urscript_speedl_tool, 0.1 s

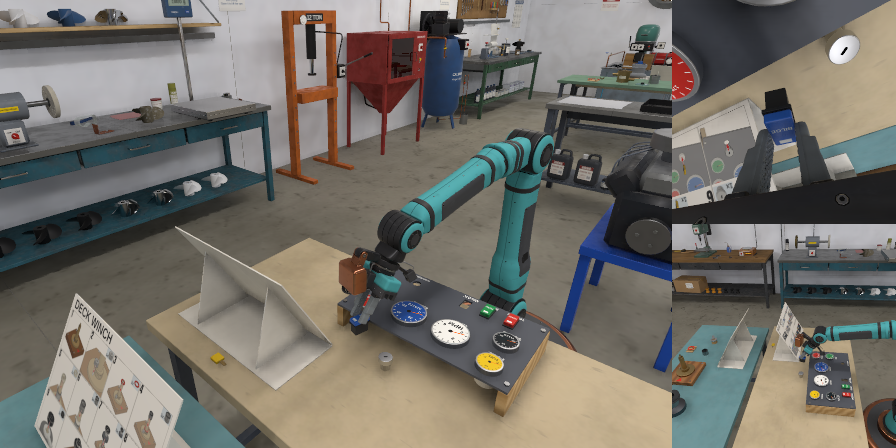R 49 648 824, -42 86 -27, 54 0 -84, 23. Base. Camera 1603, -1 44 90, 100 1 0

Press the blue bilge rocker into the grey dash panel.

speedl(in_tool([0.101, 0.046, -0.181, -0.10, 0.00, -0.17]), a=5)
rq_move(254)
set_base([0.000, 0.000, 0.00])
